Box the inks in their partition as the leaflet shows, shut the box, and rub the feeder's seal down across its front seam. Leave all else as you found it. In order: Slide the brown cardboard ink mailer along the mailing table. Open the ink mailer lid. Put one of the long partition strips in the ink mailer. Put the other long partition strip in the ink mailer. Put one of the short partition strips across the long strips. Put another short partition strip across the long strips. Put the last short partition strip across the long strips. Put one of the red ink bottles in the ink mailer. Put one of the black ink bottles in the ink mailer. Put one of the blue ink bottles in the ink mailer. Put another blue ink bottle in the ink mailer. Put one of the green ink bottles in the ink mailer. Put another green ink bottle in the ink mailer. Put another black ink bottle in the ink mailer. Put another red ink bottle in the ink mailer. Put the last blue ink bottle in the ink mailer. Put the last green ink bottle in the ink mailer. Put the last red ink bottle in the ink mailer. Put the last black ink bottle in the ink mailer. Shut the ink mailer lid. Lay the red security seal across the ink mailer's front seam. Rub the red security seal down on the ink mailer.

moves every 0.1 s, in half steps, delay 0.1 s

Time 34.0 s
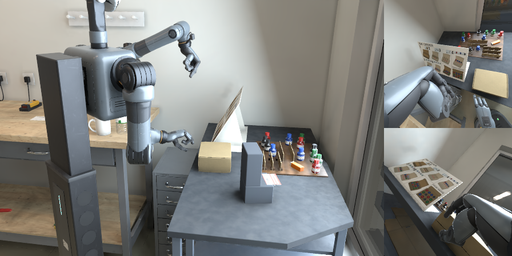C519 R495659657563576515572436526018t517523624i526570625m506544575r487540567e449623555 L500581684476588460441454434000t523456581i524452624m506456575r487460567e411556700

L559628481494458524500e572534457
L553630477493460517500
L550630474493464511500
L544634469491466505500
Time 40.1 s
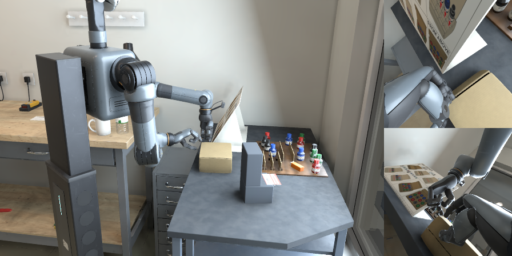C519 R506653656578561516555422530019t517523624i526573626m506544575r487540567e459623554 L519655670495575434494434425000t523457581i523460621m506456575r487460567e430584674

R504478501498500482500i500498499 Li501493503
R503488501500500489500i500497499 Li501492503
Ri500497500
R500500500500500500500 Li501491504
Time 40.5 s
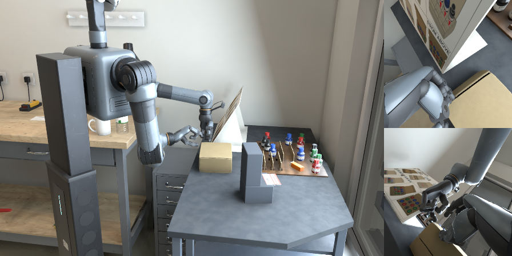C519 R507650656583553516547417530018t517523624i526571625m506544575r487540567e460623554 L519655670495575434494434425000t523456581i523460620m506456575r487460567e430584674

Ri500499500
hold
hold
R484502503
R467502503
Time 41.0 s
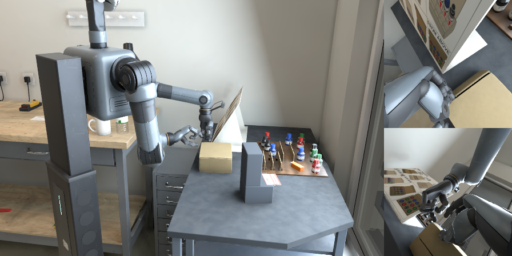C519 R507650656583554516548418530018t517523624i526570625m506544575r487540567e460623555 L519655670495575434494434425000t523456581i523460620m506456575r487460567e430584674

R459500504
R463500505
R478500504 Li501491504
hold
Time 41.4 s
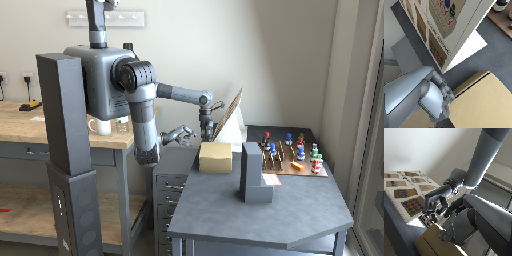C519 R499650657583554516548418530018t517523624i526570625m506544575r487540567e456623555 L519655670495575434494434425000t523456581i523460620m506456575r487460567e430584674

Li501490504
R502502499
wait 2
R500500500
hold
Li501491504
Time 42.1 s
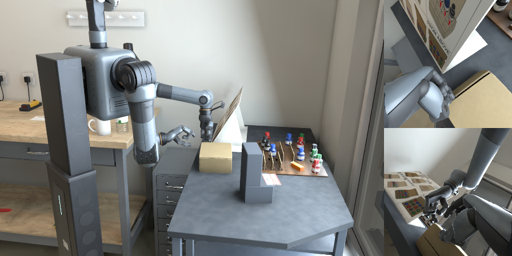C519 R498650657583554516548418530018t517523624i526570625m506544575r487540567e456623555 L519655670495575434494434425000t523456581i523460620m506456575r487460567e430584674

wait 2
L497498503
L498486507i501492504
R500500500 L498470507
L499458504i500497501
L499456503i500499500
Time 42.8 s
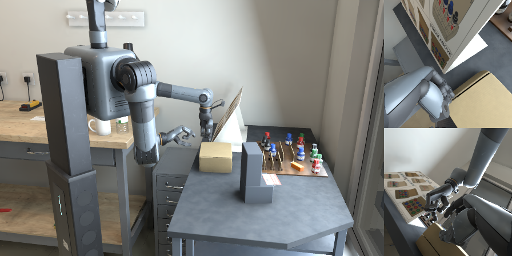C519 R498650657583554516548418530018t517523624i526570625m506544575r487540567e456623555 L519651671495575434494434425000t523456581i524452624m506456575r487460567e429582677

L498464501i500501500
L500480500i500502500
Li500502500
Li500501500
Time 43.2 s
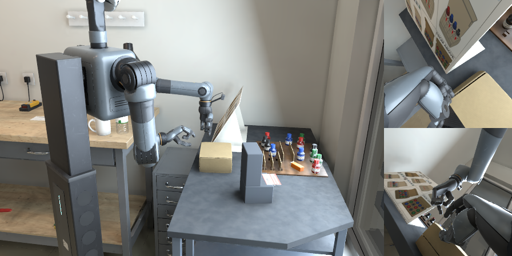C519 R498650657583554516548418530018t517523624i526570625m506544575r487540567e456623555 L519645671495575434494434425000t523456581i523453624m506456575r487460567e429581678

hold
R499502498501500504500 L501500497
R495514498500500519500 L501500491
R490528495502500535500 L501502485500498500500
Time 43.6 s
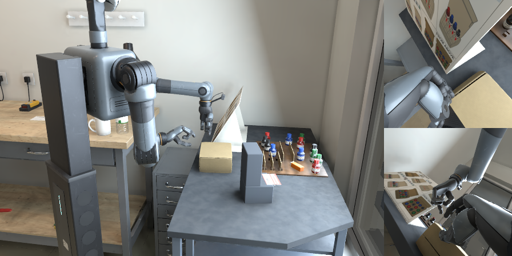C519 R498651656581556516550419530018t517523624i526570625m506544575r487540567e455623554 L519645671495575434494434425000t523456581i523453624m506456575r487460567e429581678

R488532496504500541500
R490530495503498539500 L499502496500498500500
R493518498502498523500
R497506499501500508500
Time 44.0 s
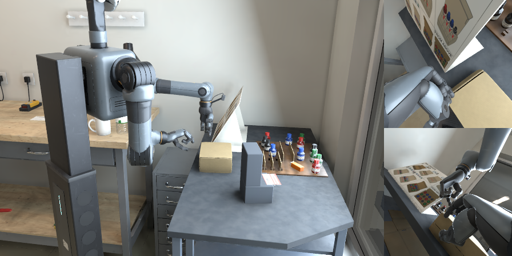C519 R495658656562577518571436529018t517523624i526570625m506544575r487540567e450623551 L519645669495575434495434425000t523456581i523453624m506456575r487460567e429582678

hold
hold
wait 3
R500498500
hold
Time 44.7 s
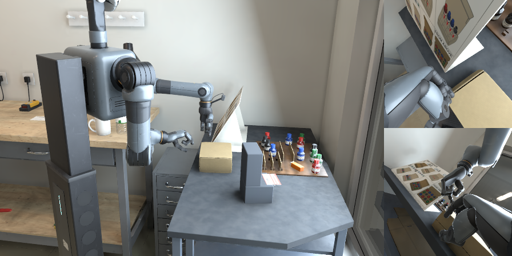C519 R495658656561577518571436529018t517523624i526570625m506544575r487540567e450623551 L519646669495575434495434425000t523456581i523453624m506456575r487460567e429582678

hold
hold
L500518500
L500534500
R508504499 L502540499
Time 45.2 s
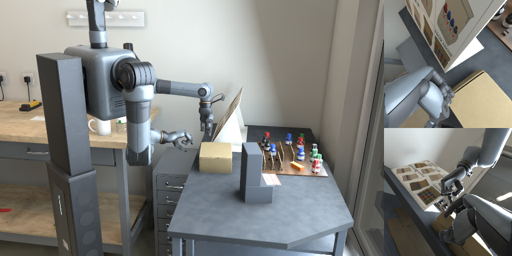C519 R495658656561577518571436529018t517523624i526570625m506544575r487540567e450623551 L519648669495575434495434425000t523456581i523453624m506456575r487460567e429583676

R516506498 L502536499502500499500
R521508499 L500532500
R521508499499500498500 L499526498
R523508498 L497520499
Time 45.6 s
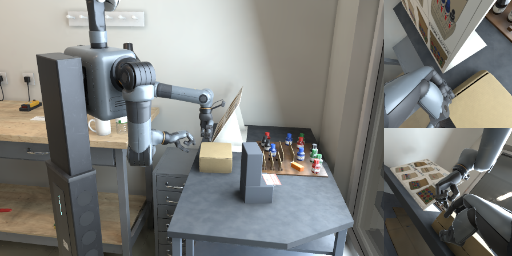C519 R499660655562577517571436529018t517523624i526570625m506544575r487540567e452623552 L519655670496576435494435424000t523458581i523458622m506456575r487460567e430584674

R523508498
R521506499
R516502498
R513500500 Li501492503
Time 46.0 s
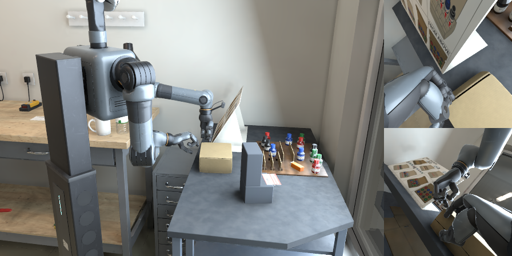C519 R503661655562576517571436529018t517523624i526570625m506544575r487540567e454623551 L520655670496576435494435425000t523458581i523460621m506456575r487460567e430584674

R511500500 Li501491504
Li501490504
L499512496t500498499i501489504
Li501488505
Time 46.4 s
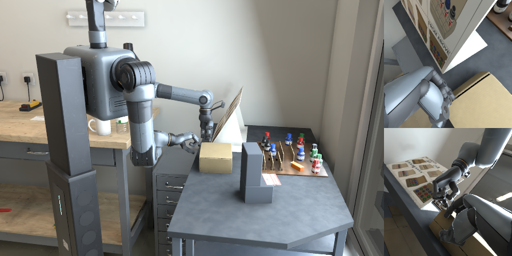C519 R504661655562576517571436529018t517523624i526570625m506544575r487540567e454623551 L520655670496576435495435425000t523458581i523460621m506456575r487460567e430584674

Li501487505
Li501486505
Lt501498499i501484506
Li501483506
Li502482506
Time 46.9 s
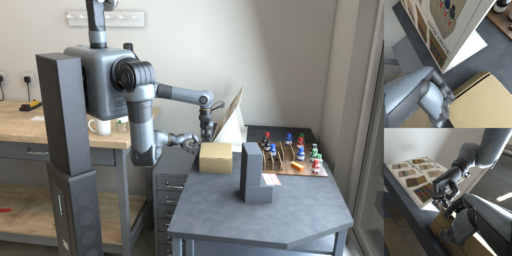C519 R504661655562576517571436529018t517523624i526570625m506544575r487540567e454623551 L519655670496576435494435425000t523457581i523460621m506456575r487460567e431584674

Li502481506
Li502480506
R504502501 Li502479506
R505504502 Li502478506
Li502477506
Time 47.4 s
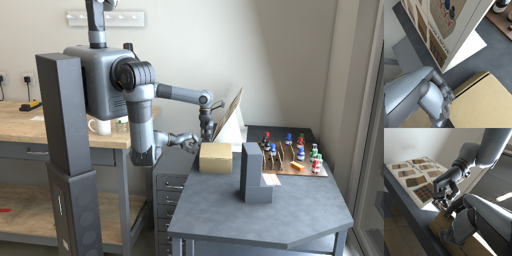C519 R504661655562576517571436529018t517523624i526570625m506544575r487540567e454623551 L519655670496576435494435425000t523458581i523458622m506456575r487460567e430584674

hold
Li502476506
Li502475506
R504502501 Li502474506
R509502501 Li502473506
R509502501 Li502472506
Li503472506
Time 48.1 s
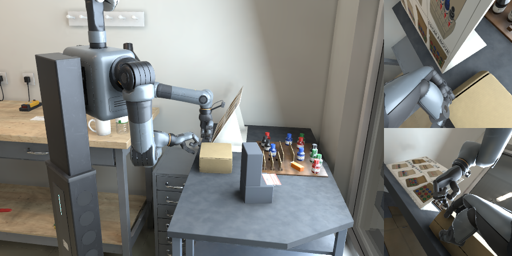C519 R505661655562576518571436529017t517523624i525568625m506544575r487540567e455623551 L519654669496576435494434425000t523457581i523457622m506456575r487460567e431584674

Ri500502501 Li503471506
Li503470506
Ri500503501 L498518501i503469506
Li503468506
hold
Ri501504500 Li503468506
Li503467506
R509500501499502498500
R511496500500502494500 Li503466506
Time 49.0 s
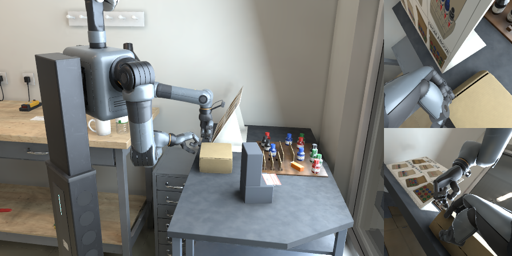C519 R505660655563576517570435529017t517523624i525569624m506544575r487540567e455623552 L519654669496575435494434425000t524457581i523456623m506456575r487460567e430584674

R511492500499500490500i501505501
R511488500499500485500
R511482500499502479500
R511474500498502471500i501508501
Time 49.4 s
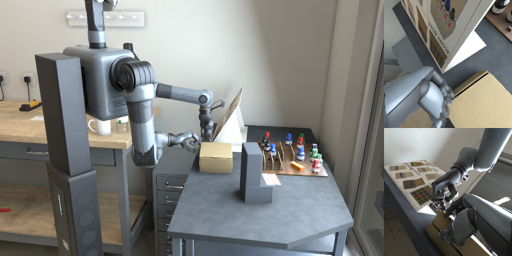C519 R505656655573567517561426530016t517523624i525567624m506544575r487540567e457623552 L519654669496576435494434425000t524456581i523455623m506456575r487460567e430584674

R513470502497500469500
R517472500497500473500i501509502
R517480500498502482500i501509502
R515494501499502492500i501509502
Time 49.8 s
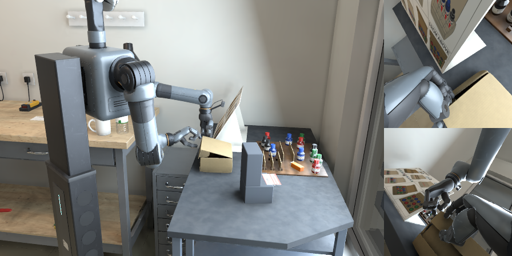C519 R506650655583553516547417531017t517523624i526570625m506544575r487540567e460623553 L519654669496576435494435425000t524456580i523455623m506456575r487460567e430584674

Ri501508501
hold
hold
hold
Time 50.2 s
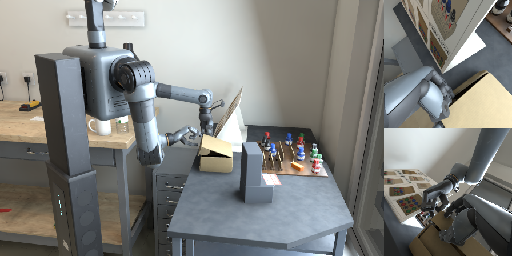C519 R506650655583553517547417531018t517523624i526572625m506544575r487540567e460623553 L519654670496576435494435425000t524456580i523454623m506456575r487460567e431584674

R519488500499502490500 L498526501487500505500
R527468499498502477500 L499528503472500506500
R539456501497502473500i500504501 L499528503468500505500i503468505
R545450501497500473500i500501501 L498526501470500504500
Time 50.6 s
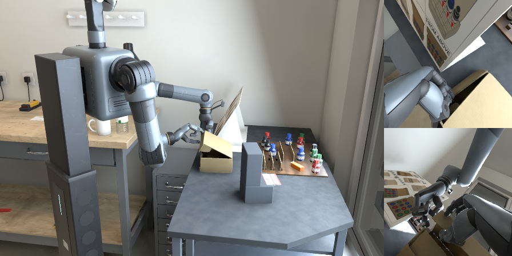C519 R510643654590541516535412531020t517523624i526576626m506544575r487540567e464622553 L520654670495564424495423436000t524456580i523455623m506456575r487460567e434583671

R551444499496500478500i500499500 L499522498480500505500i503466505
R554440498498500484500i500497500 L499518496492500503500
R567432497i500496499 L499514496499500503500
R582428497501500502500i500496499
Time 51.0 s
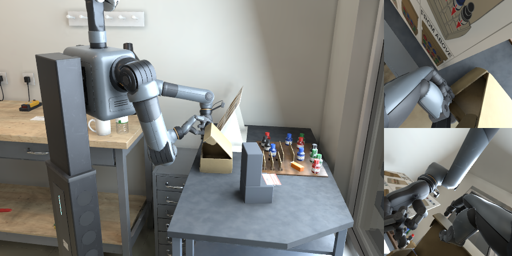C519 R524627654594530516524408532019t517522624i526573625m506544575r487540567e473621550 L520654670495557418495418444000t524456580i523455623m506456575r487460567e437580668

R594436496500500513500i500497499 L499514496i503467505
R602450495502500525500
R612468494503500539500i500499500 Li503468505
R618486492503500550500
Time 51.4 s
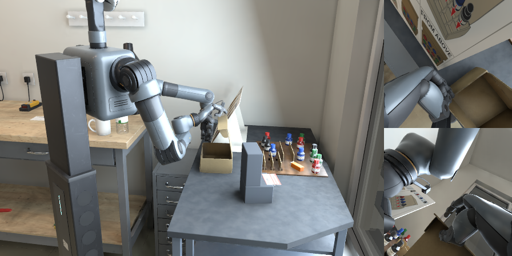C519 R543618652587546516540414531018t517522624i526571625m506544575r487540567e478619549 L520654670495557418495418443000t524456580i523454623m506456575r487460567e437580667

R614504493504500560500
R606518494504500566500 Li503469505
R601534496503500569500e527486546
R594548496504500564500e543478544
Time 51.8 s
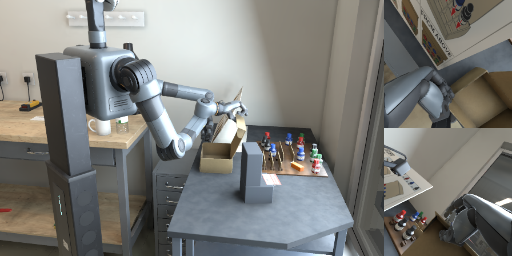C519 R565621651557580518575440529018t517523624i526570625m506544575r487540567e482617556 L519654670495557418495418443000t524456580i523454623m506456575r487460567e437580667

R580554497504500554500 Li503471505
R563554497503500544500
R546550498501500534500
R536544500501500527500
